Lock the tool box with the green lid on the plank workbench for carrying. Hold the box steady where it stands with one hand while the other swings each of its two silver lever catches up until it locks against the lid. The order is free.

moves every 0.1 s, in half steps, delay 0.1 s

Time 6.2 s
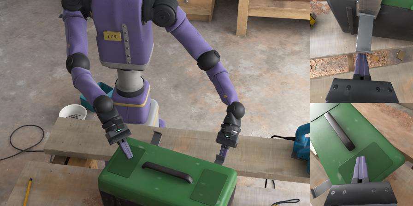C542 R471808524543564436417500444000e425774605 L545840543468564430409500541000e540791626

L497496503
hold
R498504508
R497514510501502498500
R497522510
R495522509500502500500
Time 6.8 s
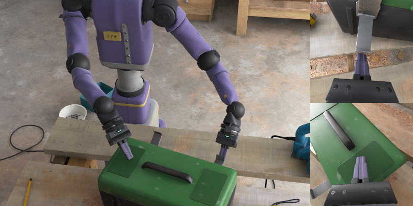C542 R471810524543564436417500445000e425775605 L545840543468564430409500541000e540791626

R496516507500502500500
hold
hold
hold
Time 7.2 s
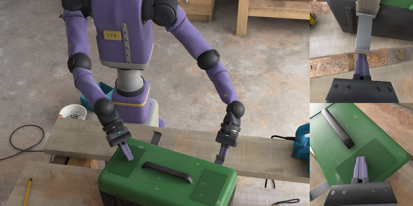C542 R471812524543563435416500445000e426775605 L545840544468564430409500541000e540791626

hold
R496516507 L495512488
L488524476502500501500
R496512507 L483528470502502501500
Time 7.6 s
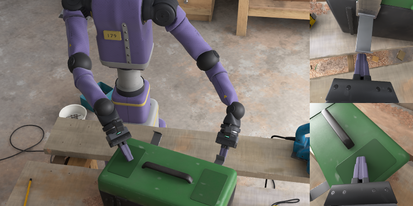C542 R471812524543563435416500445000e426775605 L545841543468564430409500541000e539791623

R496510505 L486522475
R496508505 L494498492
L503470511
L505450518
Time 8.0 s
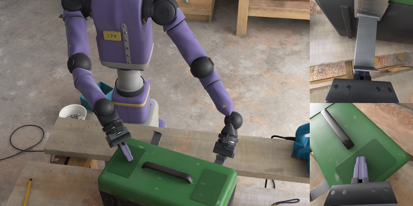C542 R471812524543563435416500445000e426776605 L543845537467565431409500542000e536790617

L502440515
R496506507 L496438505
L493438494
R495508505 L490440485e510486494
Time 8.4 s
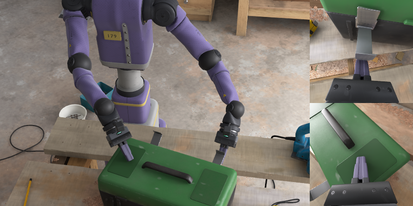C542 R471812524542563435416500445000e426776605 L544834539468565431409500542000e542788624

L485444479
R496510507 L483452472
L482458466
L482468468
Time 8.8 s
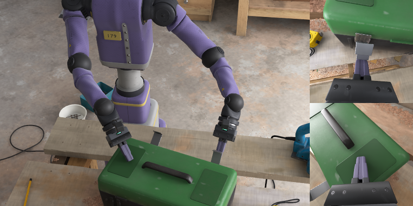C542 R471812524543563435416500445000e426775605 L541823534468565431409500542000e543785622

L485478473
L488486482
L491490489
R496508507 L493494494
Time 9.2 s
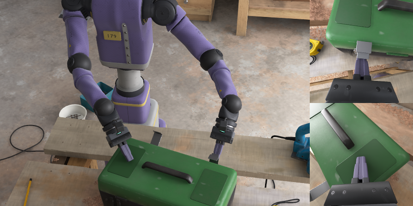C542 R471812524543563435416500445000e426776606 L538818527468565431409500542000e541783615

R496508507
L497498503
hold
hold
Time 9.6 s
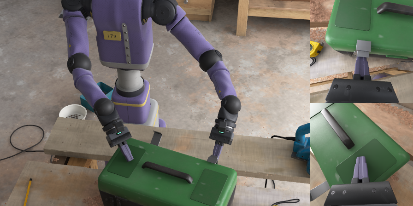C542 R471812524543563435416500445000e426776605 L538818527467565431409500542000e541783614

hold
hold
L499500504
R496510507
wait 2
